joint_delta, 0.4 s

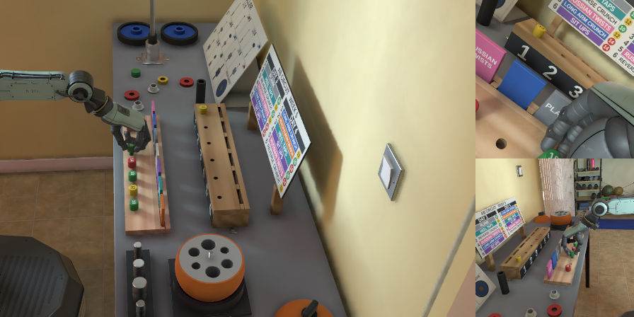R joints -10 -15 102 -1 -48 2, 474 89 57, 4 1 -100, 99 16 4, 16, tips 20 37 148, 31 73 150, 8 72 150, -13 48 73. Torso joints 825. Base. Camera 695 -1397 1254, 5 77 -63, 100 0 8

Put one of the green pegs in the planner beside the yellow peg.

R492521588495391507485t501516496i498492498m499492496r500502495 B500500500
